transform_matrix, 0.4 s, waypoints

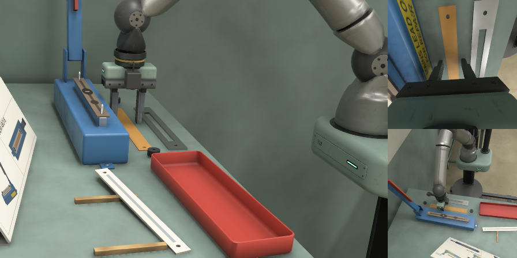R 596 -96 13, 0 0 -100, -100 -1 0, 44. Camera 916 1164 422, -34 -89 -31, -94 33 9
matrix: 0.006 -1.000 -0.002 0.596 -1.000 -0.006 0.001 -0.096 -0.001 0.002 -1.000 0.013; gripper: 0.044

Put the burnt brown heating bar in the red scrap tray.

matrix: 0.006 -1.000 -0.003 0.604 -1.000 -0.006 0.001 -0.093 -0.001 0.003 -1.000 0.111
